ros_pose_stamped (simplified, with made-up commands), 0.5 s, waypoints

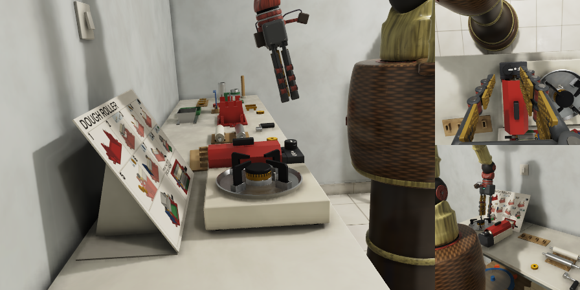R 318 310 236, -19 -9 -98, -42 91 0, 48. Base. Camera 58 1249 371, 43 -86 -27, -90 -43 -7
pose: {position: {x: 0.3175, y: 0.3102, z: 0.2363}, orientation: {x: 0.216, y: -0.971, z: 0.024, w: 0.102}}
gripper: {position: 0.0476}
base: {forward: 0.0000, left: 0.0000, turn_left: 0.000}

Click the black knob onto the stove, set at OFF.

pose: {position: {x: 0.3188, y: 0.3116, z: 0.2450}, orientation: {x: 0.216, y: -0.970, z: 0.026, w: 0.105}}
base: {forward: 0.0001, left: 0.0000, turn_left: 0.000}
